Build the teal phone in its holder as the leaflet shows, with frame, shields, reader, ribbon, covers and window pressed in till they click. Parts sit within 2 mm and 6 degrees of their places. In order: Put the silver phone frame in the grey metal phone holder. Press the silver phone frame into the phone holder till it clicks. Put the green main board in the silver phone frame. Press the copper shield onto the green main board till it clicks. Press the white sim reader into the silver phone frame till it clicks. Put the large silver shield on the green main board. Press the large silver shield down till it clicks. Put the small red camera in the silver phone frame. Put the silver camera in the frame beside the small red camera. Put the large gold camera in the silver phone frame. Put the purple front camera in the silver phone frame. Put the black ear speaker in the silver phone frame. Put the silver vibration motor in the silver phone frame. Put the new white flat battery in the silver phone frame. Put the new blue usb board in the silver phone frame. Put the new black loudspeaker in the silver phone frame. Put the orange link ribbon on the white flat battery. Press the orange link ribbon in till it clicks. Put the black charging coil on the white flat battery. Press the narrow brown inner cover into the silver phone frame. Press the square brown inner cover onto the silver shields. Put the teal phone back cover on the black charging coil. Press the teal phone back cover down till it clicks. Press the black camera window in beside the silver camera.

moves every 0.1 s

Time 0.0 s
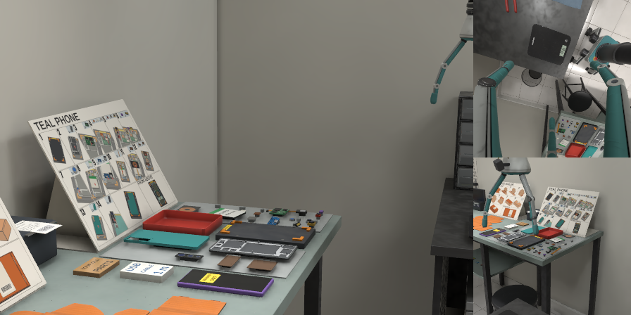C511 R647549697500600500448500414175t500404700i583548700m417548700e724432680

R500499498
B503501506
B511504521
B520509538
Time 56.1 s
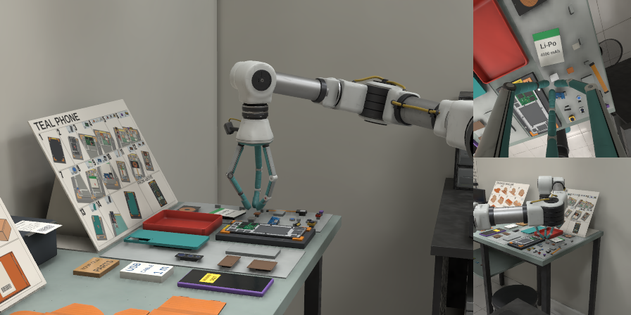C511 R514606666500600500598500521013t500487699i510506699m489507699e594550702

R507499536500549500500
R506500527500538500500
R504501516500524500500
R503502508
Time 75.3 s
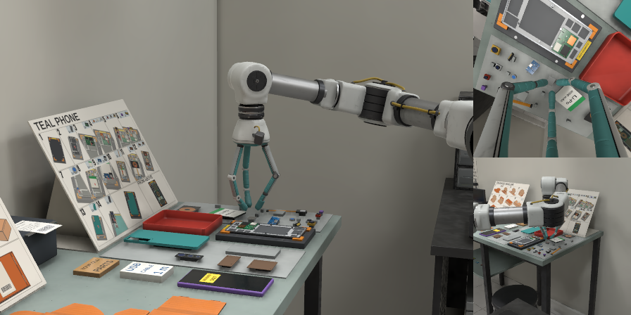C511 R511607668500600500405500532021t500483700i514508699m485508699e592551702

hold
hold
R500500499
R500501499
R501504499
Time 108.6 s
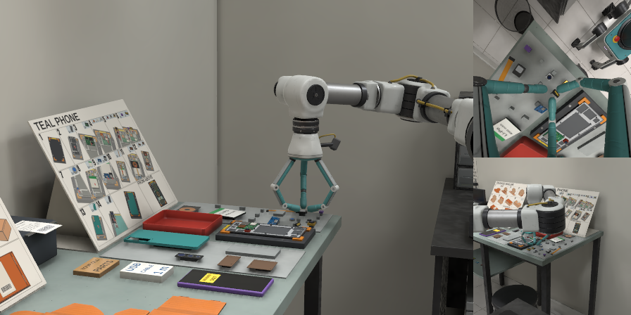C511 R542614662500600500487500401020t500483667i514508668m486508667e616550710

R512499509500531499500
R509500506501523500500
R506502503501514500500
R503502501
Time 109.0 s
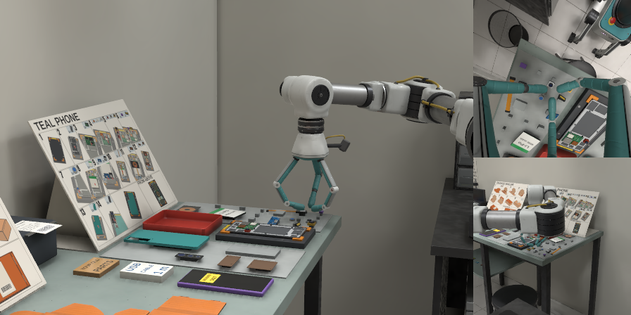C511 R545614664500600500463500407020t500483667i514508668m486508667e620550711

R501502499500503500500
R500501499
hold
hold
R501499499
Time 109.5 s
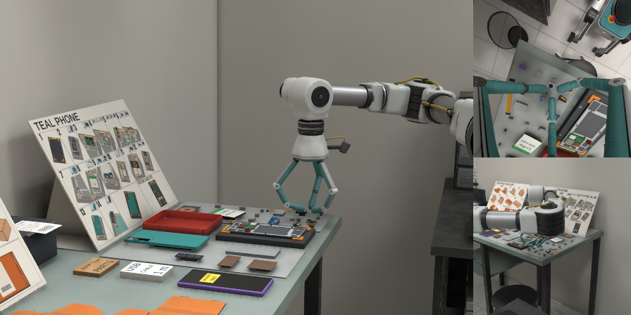C511 R545615664500600500461500408020t500483667i514508668m486508667e620551711

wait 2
R501500498
R501501498
R501505499
R501508499
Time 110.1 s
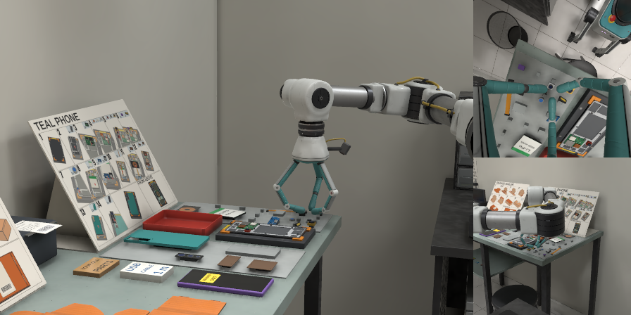C511 R545616664500600500461500408020t500483667i514508668m486508667e620551711

R501511499
R501513499
R501511499e503501501
R501509499
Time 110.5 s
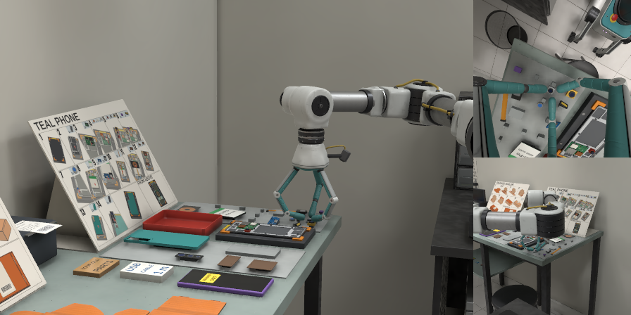C511 R545620664500600500461500408020t500483667i514508668m486508667e621552711

hold
hold
hold
R500499499t500503500i498499500m502499500
Rt500505500i496497500m504497500
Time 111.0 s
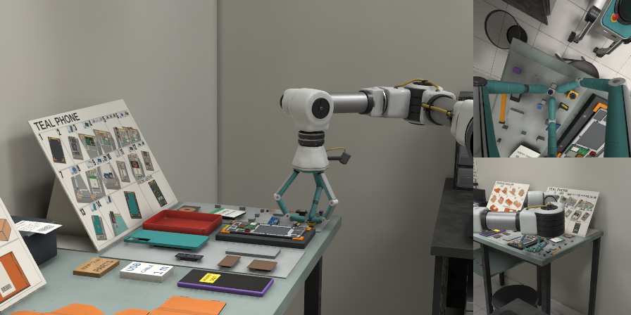C511 R546621664500600500461500408018t500485667i513508667m487508667e621552711

hold
Rt500505500i496498500m504498500
Rt500505500i499500500m501500500
Rt500502499i497499498m503499498
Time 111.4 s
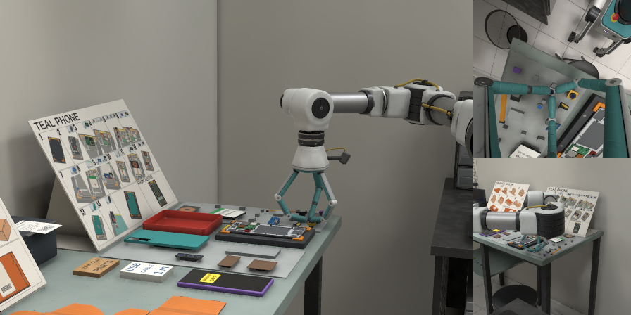C511 R545621664500600500461500408011t500490668i511507668m489507668e621552711

Rt500503496i493496495m507496495
Rt500506495i489493493m511493493
hold
Ri489494494
Rm511495494
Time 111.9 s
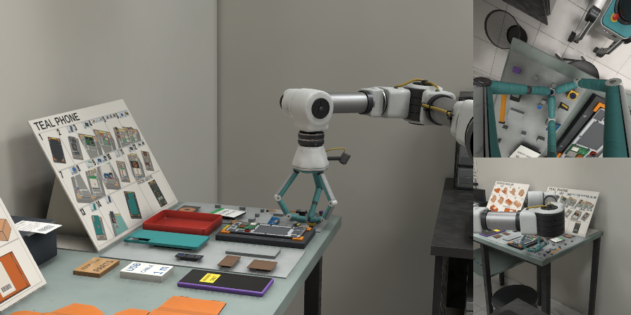C511 R545621664500600500461500408011t500490666i511506667m489506667e621552711

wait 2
R501495499
R501490499
R500484498
R498480497
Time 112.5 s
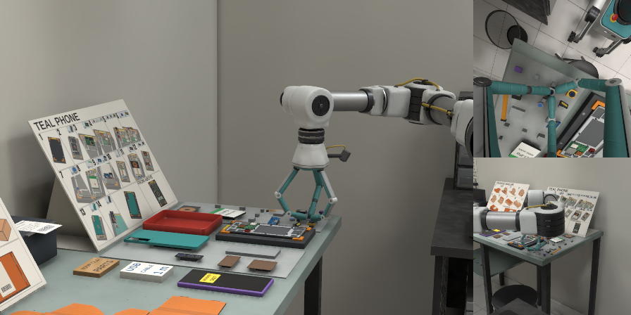C511 R545619664500600500461500408011t500490666i511506667m489506667e621551711

R492481492
R484484485500499500500
R473489477500498500500
R464494470
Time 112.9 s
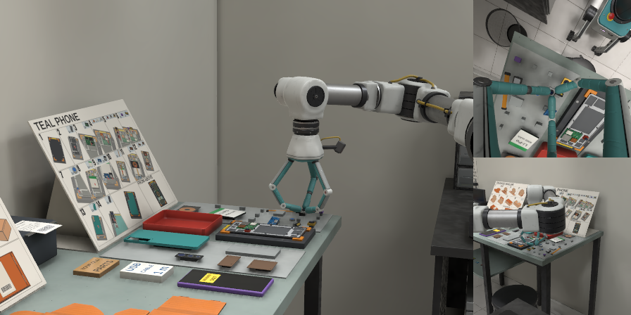C511 R541614661500600500462500407011t500490666i511506667m489506667e614549710

R457497465500498500500
R452498460500498500500
R450499458500497500500e442496471
R449499458500497501500e444495468
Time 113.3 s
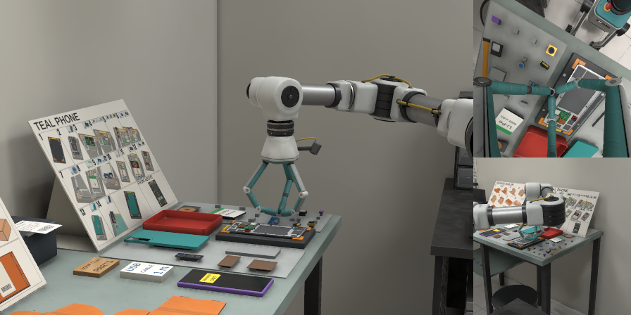C511 R527614652501600500464500407011t500490666i511506667m489506667e595548703

R452499460500497501500
R456499464
R464500470500498501500
R473501477t500506497i489494493m512495493
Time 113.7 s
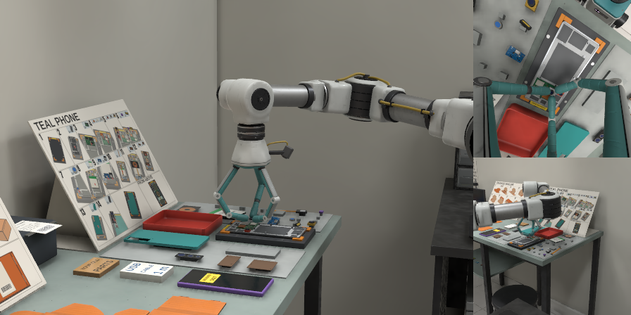C511 R510614639501600500467500406011t500490666i511506667m489506667e579547693

R484501485
R492502492
R497502496
hold
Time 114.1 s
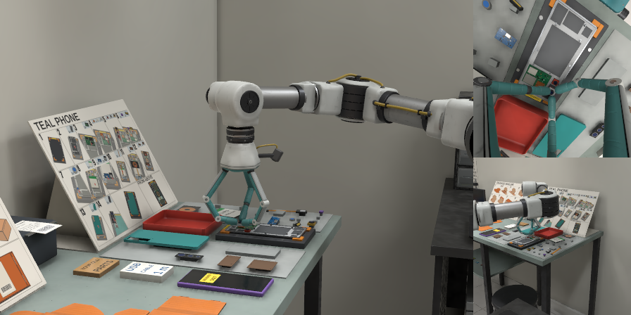C511 R505615636500600500468500405011t500490666i511506667m489506667e575547690

hold
R501500499
hold
hold
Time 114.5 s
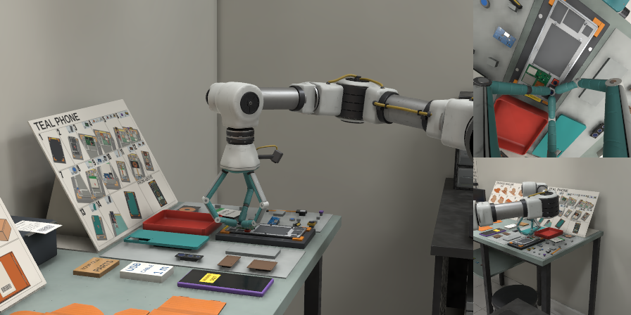C511 R505615636500600500468500405011t500490666i511506667m489506667e575548690

hold
R501499499498500504500t500505498i489493493
R501500499496500507500
R501502499495500510500
R500503499495500510500
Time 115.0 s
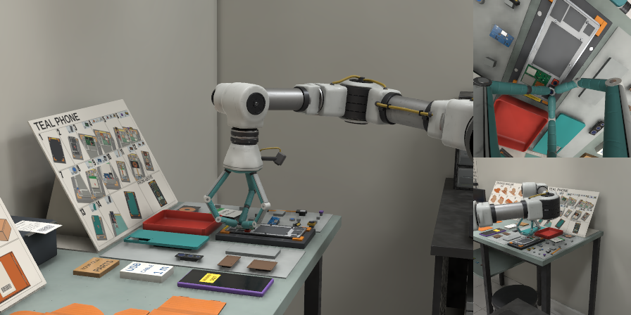C511 R505616636494600497468495405011t500489667i511505667m489506667e579549693

R500503498496500507500
R500503499
R500503498
R500502499
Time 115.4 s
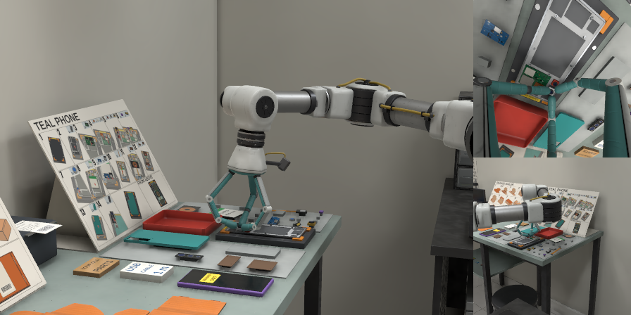C511 R504617635488599494468490406011t500489667i511505667m489506667e582550695

R502501500
R504500501
R505500502
R504500502
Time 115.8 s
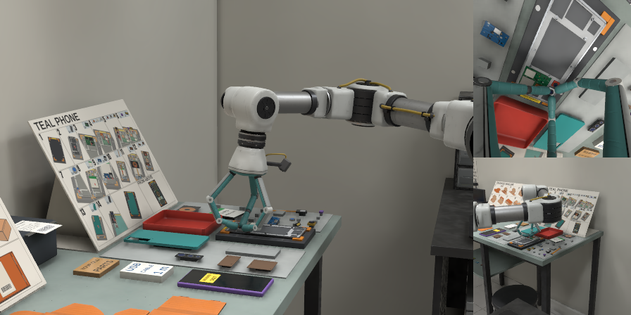C511 R505617636488599494468490406011t500490667i511506667m489506667e583551696

R504500500501500499500
R503500499502499497500
R502501499504499494500
R501501499505500492500
